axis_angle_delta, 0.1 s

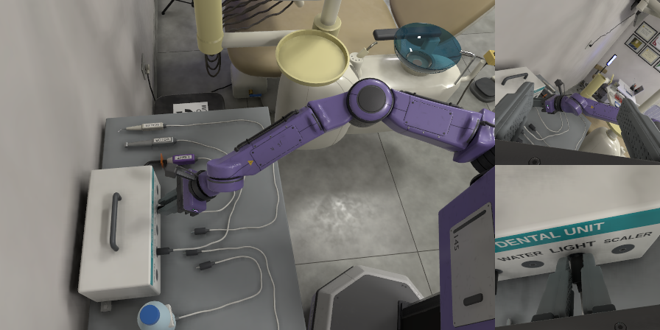R 760 -49 65, 69 24 -68, 33 -94 0, 15. L 482 249 412, 65 -76 -7, -66 -61 43, 94. Camera 501 265 931, 9 -48 -87, -97 -22 2

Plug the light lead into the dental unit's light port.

right position: 1.2 0.3 -0.1; rotation: 0.33 -0.94 -0.05 1.1; gripper: 0.0
left position: 0.5 0.1 -0.2; rotation: -0.27 0.93 0.24 0.2
